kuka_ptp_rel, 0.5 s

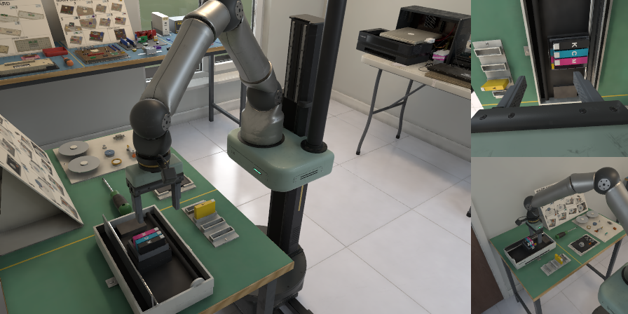R joints -20 35 12 86 -8 60 -57, 550 271 127, 1 0 -100, 100 0 1, 77. Torso joints 457. Camera 805 908 677, -50 -69 -52, -82 57 3

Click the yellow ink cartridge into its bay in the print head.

PTP_REL {A1 0.84, A2 -12.78, A3 1.34, A4 25.44, A5 1.15, A6 -12.74, A7 2.19}
